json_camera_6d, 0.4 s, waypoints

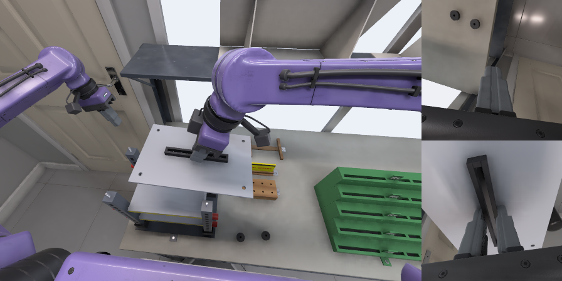R -30 28 391, -36 54 76, -11 79 -61, 18. L -337 -68 594, 25 62 74, -96 8 26, 0. Base. Head 6 52. Camera 654, 0 -62 -78
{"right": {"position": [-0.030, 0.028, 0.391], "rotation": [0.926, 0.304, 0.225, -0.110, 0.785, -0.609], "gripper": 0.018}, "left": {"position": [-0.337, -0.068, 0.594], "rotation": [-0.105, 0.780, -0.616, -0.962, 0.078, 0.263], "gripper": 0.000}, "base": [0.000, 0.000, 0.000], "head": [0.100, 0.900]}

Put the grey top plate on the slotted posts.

{"right": {"position": [-0.112, 0.057, 0.383], "rotation": [0.949, 0.256, 0.186, -0.090, 0.782, -0.616], "gripper": 0.000}, "left": {"position": [-0.337, -0.068, 0.594], "rotation": [-0.105, 0.781, -0.616, -0.962, 0.078, 0.263], "gripper": 0.000}, "base": [0.000, 0.000, 0.000], "head": [0.100, 0.899]}
